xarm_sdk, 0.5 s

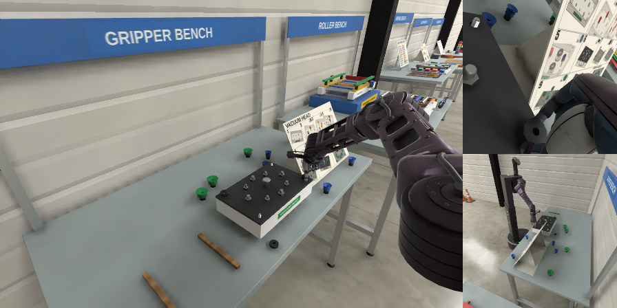R -28 -740 119, 1 1 -100, -36 -93 -1, 12, tips 12 22 104, 13 57 105, 5 36 58, -8 34 52, -17 33 47. Base. Camera 319 1 635, -8 -88 -47, -99 11 -3
arm.set_servo_cartesian([-28.1, -740.3, 118.6, -179.4, -0.3, -21.1])
arm.set_gripper_position(129)
arm.move_thumb(12.3, 21.8, 103.9)
arm.move_index(12.7, 56.9, 104.6)
arm.move_middle(5.3, 36.4, 57.9)
arm.move_ring(-8.3, 33.5, 51.8)
arm.move_little(-17.2, 32.9, 46.7)
base.move(0.0, 0.0, 0.0)

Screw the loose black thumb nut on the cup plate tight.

arm.set_servo_cartesian([-28.3, -740.5, 118.6, -179.5, -0.1, -35.7])
arm.set_gripper_position(0)
arm.move_thumb(16.5, 47.8, 93.9)
arm.move_index(17.3, 31.0, 94.6)
arm.move_middle(5.3, 36.4, 54.6)
arm.move_ring(-8.3, 33.5, 49.5)
arm.move_little(-17.2, 32.9, 44.0)
base.move(0.1, 0.0, 0.0)
